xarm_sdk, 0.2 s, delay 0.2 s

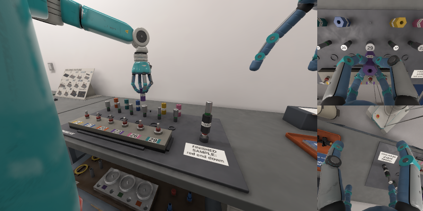R 416 45 1094, 0 0 -100, 0 100 0, 126, tips 0 -73 123, 72 0 123, 0 72 123, -72 0 123. L 398 501 997, 0 -1 -100, 97 -26 1, 19, tips 0 16 122, 16 0 121, 0 -16 121, -16 0 121. Base. Head 50 18. Camera 137 72 1081, 61 73 -30, 77 -64 0
right.set_servo_cartesian([416.5, 45.2, 1094.2, 180.0, -0.1, 180.0])
right.set_gripper_position(850)
right.move_thumb(0.0, -72.6, 123.2)
right.move_index(72.4, 0.0, 123.3)
right.move_middle(0.0, 72.4, 123.3)
right.move_ring(-72.4, 0.0, 123.3)
left.set_servo_cartesian([397.9, 500.8, 997.0, 179.7, 0.3, 74.9])
left.set_gripper_position(128)
left.move_thumb(0.0, 16.2, 121.8)
left.move_index(16.3, 0.0, 121.5)
left.move_middle(0.0, -16.3, 121.3)
left.move_ring(-15.9, 0.0, 121.4)
base.move(0.0, 0.0, 0.0)
head.move(50.0, 17.5)

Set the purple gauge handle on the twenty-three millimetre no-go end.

right.set_servo_cartesian([416.8, 45.1, 1094.1, 180.0, -0.1, 180.0])
left.set_servo_cartesian([312.4, 450.2, 1003.0, 179.9, 0.6, 74.9])
left.set_gripper_position(28)
left.move_thumb(0.0, -0.9, 111.8)
left.move_index(-8.8, 0.0, 105.4)
left.move_middle(0.0, 7.8, 106.2)
left.move_ring(10.0, 0.0, 104.6)
